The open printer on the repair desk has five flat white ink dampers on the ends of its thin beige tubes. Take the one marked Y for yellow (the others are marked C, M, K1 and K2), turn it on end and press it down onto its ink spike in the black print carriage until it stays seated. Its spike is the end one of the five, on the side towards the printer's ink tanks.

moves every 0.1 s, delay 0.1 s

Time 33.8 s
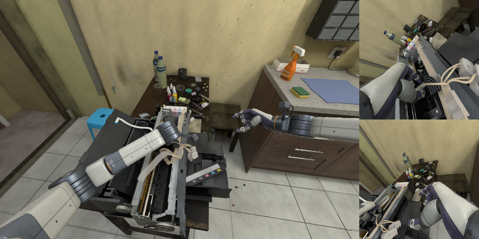C542 R564613368418557507509501600050t515503624i515591626m506544574r490540566l479539559e630542278 L487643368479598505492504400008t515469624i515435626m506457573r490460566l479460559e425610297

hold
Li500502499
hold
hold
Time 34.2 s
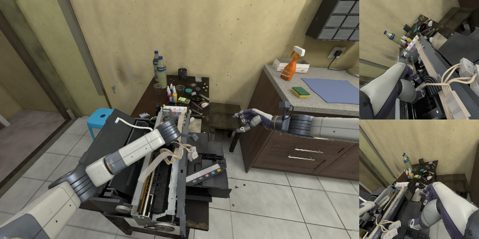C542 R564613368418557507509501600050t515503624i515591626m506544574r490540566l479539559e630542278 L487643368480598505492504400008t515469624i515437626m506456574r490460566l479460559e425610297

hold
Li500499500
hold
hold
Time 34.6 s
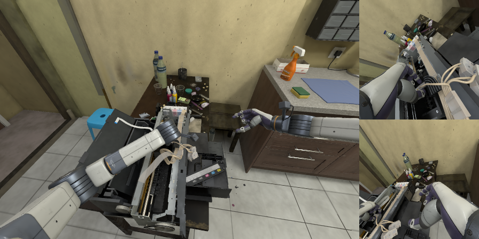C542 R564613368418557507509501600050t515503624i515591626m506544574r490540566l479539559e630542278 L487644368479598505492504400007t515470625i515438625m506456575r490460566l479460559e425610297

hold
hold
L500499500498501503500
L499498499497501506500
L498497499498501509500
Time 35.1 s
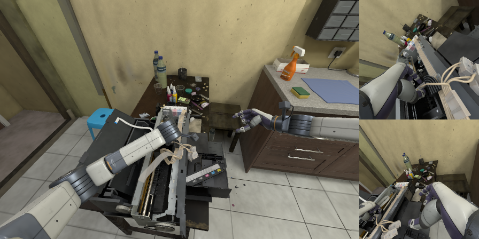C542 R564613368418557507509501600050t515503624i515591626m506544574r490540566l479539559e630542278 L487643368476597503492501400007t515469625i516438625m506456575r490460566l479460559e426609298

L497498499499500509500
L497497499500500509500
L497497500501500508500
L498498499
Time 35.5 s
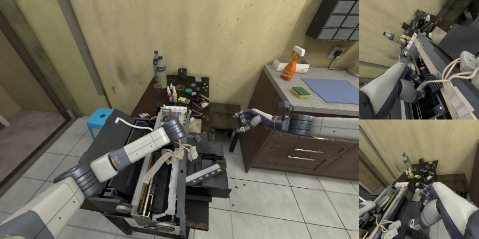C542 R564613368418557507509501600050t515503624i515591626m506544574r490540566l479539559e630542278 L485642367464593503491500400007t515469625i516438625m506456575r490460566l479460559e429607300

L499499500500500502500
hold
hold
hold
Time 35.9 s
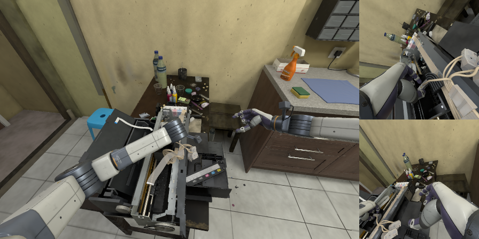C542 R564613368418557507509501600050t515503624i515591626m506544574r490540566l479539559e630542278 L485642367463593503491500400007t515469625i516438625m506456575r490460566l479460559e429607301

L500499500508500499500
L500498501515500498500
L500499500519500498500e487506491
L500499500520500499500
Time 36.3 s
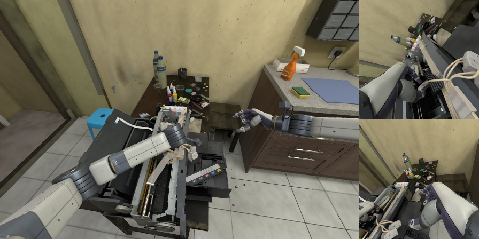C542 R564613368418557507509501600050t515503624i515591626m506544574r490540566l479539559e630542278 L485641368464592519492517402007t515470625i516438625m506456575r490460566l479460559e426609298

L500499499520500499500
L500499499520500498500
L500499498519500498500
L500500497518500499500t500497500i500503501
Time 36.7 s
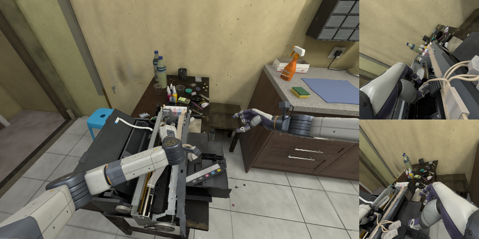C542 R564613368418557507509501600050t515503624i515591626m506544574r490540566l479539559e630542278 L485640369466584543492543410007t515470625i516438625m506456575r490460566l479460559e422612294

L500500496517499500500t501492498i501505499m500500499
L500501496515499500500t502483495i502514495m500500497r500500497l500500498
L500501496510499500500t503475490i504522490
L500502496505500500500t502484494i502514494m500500497l500500497e498500499
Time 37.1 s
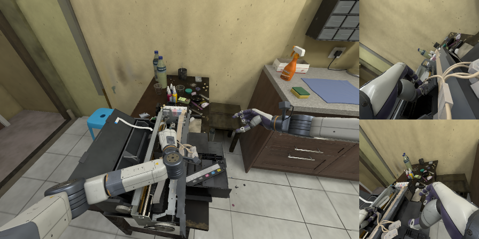C542 R564613368418557507509501600050t515503624i515591626m506544574r490540566l479539559e630542278 L485640368466574558493560420000t516456621i517449622m506456572r490460564l479460558e421615290

L500502497501500501500t501496499i500502500m500500497r500500497
L500502499499499502500t501498500i500501500m500500497l500500498
L500504499497499501500t500504503i499495503m500500504r500500504l500501503
L500505500495499501500t500502503i499497503
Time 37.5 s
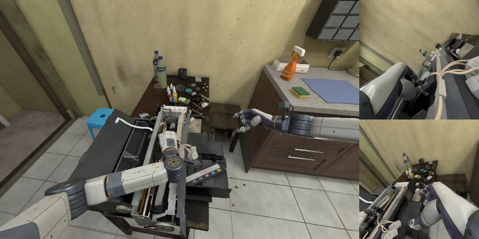C542 R564613368418557507509501600050t515503624i515591626m506544574r490540566l479539559e630542278 L485641367464573558493560420000t515458622i517446623m506456570r491460562l479461556e422615291

L500507500495500501500
L500507500495500500500t501497501i500503501m500500501
L499506500497500500500t501501500i501506500
Lt501492497i501509497m500500499r500500499l500499499
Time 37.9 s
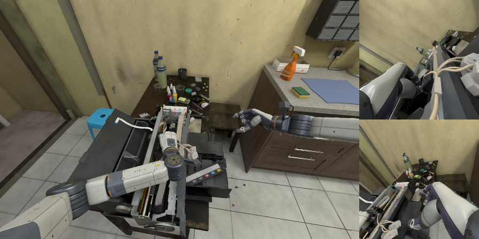C542 R564613368418557507509501600050t515503624i515591626m506544574r490540566l479539559e630542278 L485643367464576553493555417000t515459625i516443627m506456574r491460566l479461559e422615291

Li502509496m500500498r500499498
Li501507497m500500497l500499498
Li501506497r499499498
L500501500i501506497
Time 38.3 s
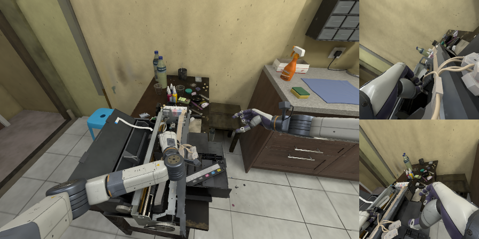C542 R564613368418557507509501600050t515503624i515591626m506544574r490540566l479539559e630542278 L485643367464576554493555417000t515458624i516446626m506456571r490459564l478460558e422615291

L500497499501500500500i501506497m500500499
L500495498i501506497r500500499
L500495496502500500500t501491498i501507497
L500496496t501489498i501508497
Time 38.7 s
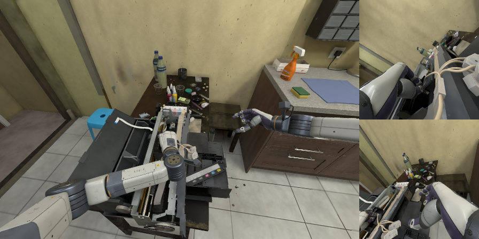C542 R564613368418557507509501600050t515503624i515591626m506544574r490540566l479539559e630542278 L485641366464576555493556418000t514459624i517449625m506456571r490459563l478460557e422615290

L500500498500500500500t501496500i500502500m500500501r500500501
L500503500498500500500t501498499i500500501m500500502l501501501
L500505501496500500500m500500503r500501502l501501502
L500504501t501490497i501509497m500500501
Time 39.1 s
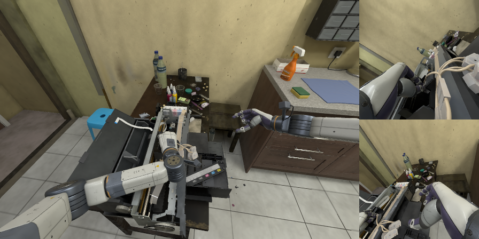C542 R564613368418557507509501600050t515503624i515591626m506544574r490540566l479539559e630542278 L485642365464577553493554416000t514459625i516447626m506456572r490459564l479461558e422615290

Lt502485495i503516494m500500498r500500499l500499499
L500500500t502483495i503518494m500500497r500500497l500500497
Lt502487497i502512496m500500497
Lt501493498i500509497m500500497r500500497l500500498
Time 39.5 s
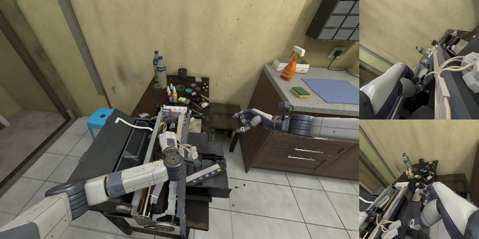C542 R564613368418557507509501600050t515503624i515591626m506544574r490540566l479539559e630542278 L485642365464577552493554416000t514456625i516447626m506456570r490460562l479461556e422615291

Lt501496498i501507498m500500499r500499499
Lt502489497i502511496
Lt502495498i501506498
L500500499501500500500i501507498m500500501r500500501l501500501
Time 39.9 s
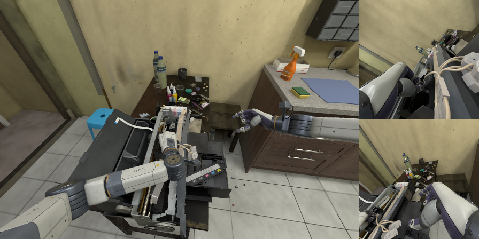C542 R564613368418557507509501600050t515503624i515591626m506544574r490540566l479539559e630542278 L485642365464577552493554416000t514457625i516447626m506456569r490459561l478460555e422615290

L499499498502500500500t502489497i502511496l501500500
L499498496503500500500t502493497i502510497
L499497496
L500498497i501509497
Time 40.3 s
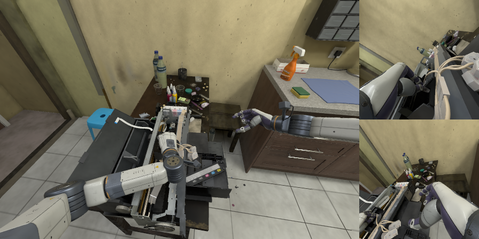C542 R564613368418557507509501600050t515503624i515591626m506544574r490540566l479539559e630542278 L485641364464576555493556418000t514457625i517447626m506456570r490459562l479461556e421616290

Lt501491497i501511497
Lt502488496i502512496m500500499r500500499
Lt502488496i502511496
Lt502486495i502514495r500499499
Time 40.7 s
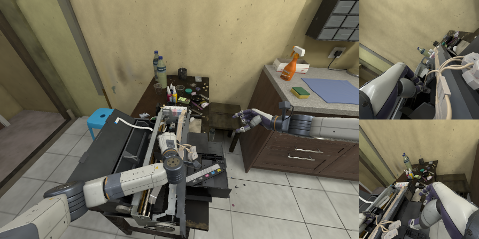C542 R564613368418557507509501600050t515503624i515591626m506544574r490540566l479539559e630542278 L485641364464576555493556418000t514458625i517448626m506456569r490459562l479461556e421616290

hold
Lm500500499r500499499l500499499
Lt502496498i501503499m500500497r500499498l500499498
Lt502500499i501499500m500500501r499500500l500499500
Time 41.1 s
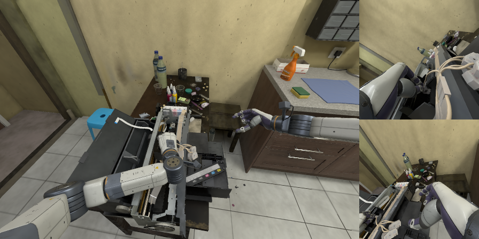C542 R564613368418557507509501600050t515503624i515591626m506544574r490540566l479539559e630542278 L485641364464576555493556418000t513459625i517449625m506456568r490458560l479460555e421616290

Lm500500503r500501503l500501502
Lt501498499i500499500m500500505r500501504l500501504
Lt501496499i500499500
Li500499500m500500502r500500502
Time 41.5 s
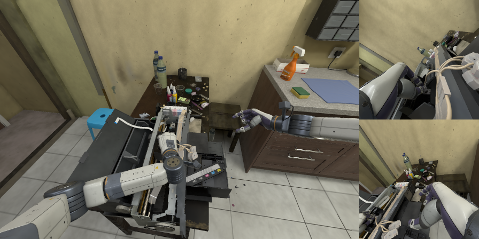C542 R564613368418557507509501600050t515503624i515591626m506544574r490540566l479539559e630542278 L485641364464576555493556418000t514461625i518450625m506456572r490459564l478461558e421616290

hold
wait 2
Lm500500501
Lt501497499l501500501
hold
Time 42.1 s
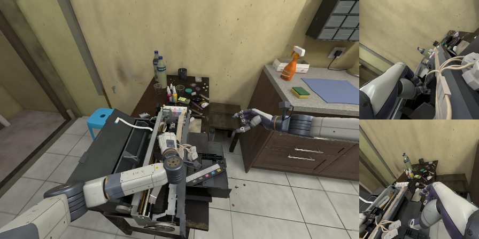C542 R564613368418557507509501600050t515503624i515591626m506544574r490540566l479539559e630542278 L485641364464576555493556418000t514461625i518450625m506456573r490459565l479461558e421616290

hold
Lt501496499
hold
Lt501493498i500502499
L501498498499501499500t501495499i500499500
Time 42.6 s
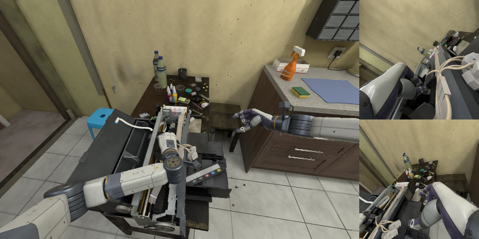C542 R564613368418557507509501600050t515503624i515591626m506544574r490540566l479539559e630542278 L485641364464576555493556418000t514461625i518450625m506456573r490459565l479461559e421616290

L502497497498501498500t501498499i500497500r500501501
L502499498497502498500t501507500i498488501m500500501
L503503499497502497500t501501500i499494501
L504506502497503496500t500509500i497485501
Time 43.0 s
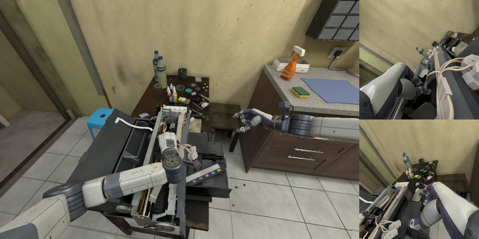C542 R564613368418557507509501600050t515503624i515591626m506544574r490540566l479539559e630542278 L486641363467578553493554416000t515463624i517445626m506456574r490460566l479461559e420615289

L504508505497503496500t500503500i499496500
L503506509t501508500i499492499
L502504512t501505500
L502501512
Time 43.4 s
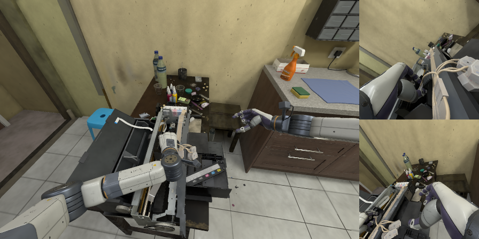C542 R564613368418557507509501600050t515503624i515591626m506544574r490540566l479539559e630542278 L487643365471581551492551415008t515470625i516437626m506456574r490460566l479461559e421615290

L502501509
L502500507
L501500506
L500502504
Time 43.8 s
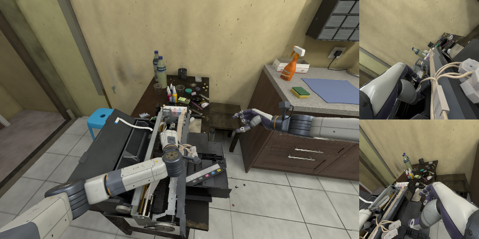C542 R564613368418557507509501600050t515503624i515591626m506544574r490540566l479539559e630542278 L488644369471581551492551415013t515473625i515434625m506456574r490460566l479461559e422615291

L499504502
L499505502i499499500
L499505502
hold
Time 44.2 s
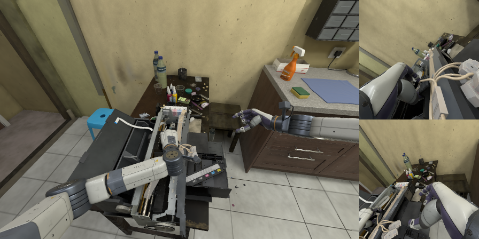C542 R564613368418557507509501600050t515503624i515591626m506544574r490540566l479539559e630542278 L488645370472581551492552415012t515473624i516435625m506456574r490460566l479461559e422615291

Li500498501
hold
Li500497501
Li499497500
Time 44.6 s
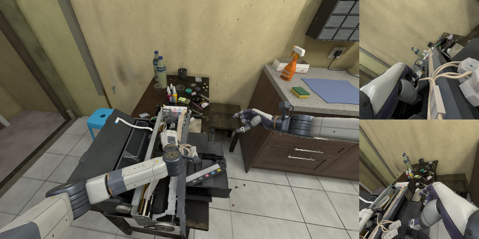C542 R564613368418557507509501600050t515503624i515591626m506544574r490540566l479539559e630542278 L488645370472581551492552415012t515473624i515435626m506456574r490460566l479461559e423615291

hold
hold
L499498499501499500500t500496499i500503499m500500499
L498495498502499501500t500493499i501507499m500500497r500499498l500500498e498498502
